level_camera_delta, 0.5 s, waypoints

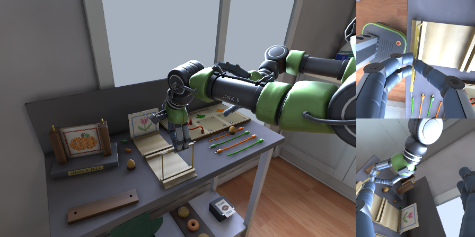R 143 221 595, -93 1 -36, -18 -88 44, 126, tips 0 -75 146, 12 74 147, -12 74 147. L 2 384 519, 6 99 -10, -51 12 85, 0, tips 0 5 144, 12 -10 146, -12 -9 146. Base. Camera 518, 0 48 88, 100 -1 0

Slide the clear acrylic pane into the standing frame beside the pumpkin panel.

R500500500i500500500m500500500 L467437509497503499500t500470479i500525486m500526485 B500500500
